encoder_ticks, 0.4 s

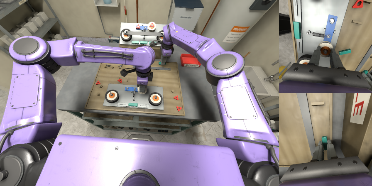R joints 100 6 56 40 94 93 -97, 663 -122 29, 0 0 -100, 99 12 0, 16. L joints 105 23 78 107 -49 -96 20, 418 9 68, 0 0 -100, 100 -1 0, 33. Torso joints 727. Base. Head 4 61. Camera 116 5 545, 48 3 -88, 7 -100 0
3182,2116,2689,2504,3117,3104,943,16,3245,2308,2930,3264,1487,959,2273,33,727,0,0,2048,2094,2743

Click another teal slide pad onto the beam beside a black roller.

3181,2116,2689,2504,3117,3104,943,0,3245,2308,2929,3264,1486,960,2272,43,727,0,0,2048,2094,2742
